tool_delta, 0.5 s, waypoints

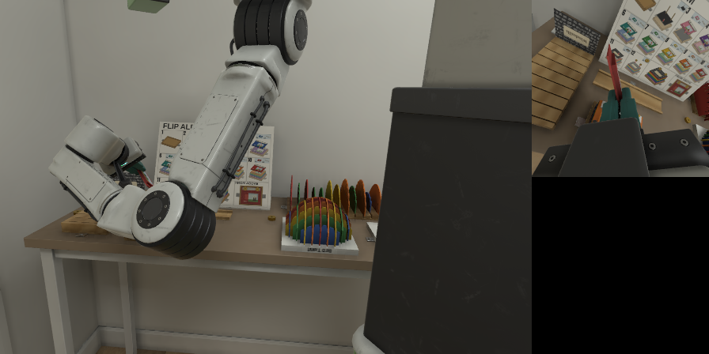R -342 213 867, 5 48 88, 80 -54 25, 7. Base. Camera 372, 1 25 97, 100 -4 0

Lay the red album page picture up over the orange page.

R424500492467519419493 B500500500
